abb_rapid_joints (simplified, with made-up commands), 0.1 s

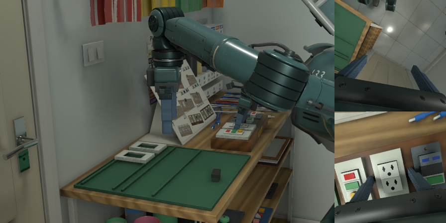R joints 115 123 -115 112 -106 76 7, 263 -580 877, 27 -8 -96, -27 -96 0, 84. L joints 116 42 -92 92 -70 104 -128, 462 207 1122, 0 0 -100, 0 100 0, 110. Torso joints 368. Base. Camera 373 1166 1396, 9 -96 -26, -100 -9 -3
T_ROB_R: MoveAbsJ [115.2,123.2,-114.5,111.7,-105.7,76.1,7.1], v10, fine, tool0;
T_ROB_R: g_MoveTo 84.0;
T_ROB_L: MoveAbsJ [116.1,42.2,-92.4,91.9,-69.8,104.3,-128.2], v10, fine, tool0;
T_ROB_L: g_MoveTo 110.0;
Set_torso [368.5];
Set_base [0.0,0.0,0.0];

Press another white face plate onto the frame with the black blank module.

T_ROB_R: MoveAbsJ [114.9,123.1,-113.3,111.9,-105.2,77.0,7.1], v50, fine, tool0;
Set_base [-0.1,0.0,0.0];
